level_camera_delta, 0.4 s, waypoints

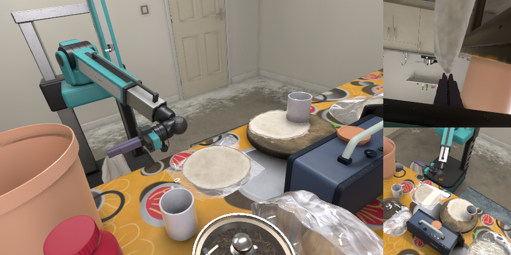R -337 430 635, -86 2 -50, 50 0 -86, 2. Camera 1246, -6 50 87, 99 12 0

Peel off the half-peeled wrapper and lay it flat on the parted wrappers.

R500500500500500500498
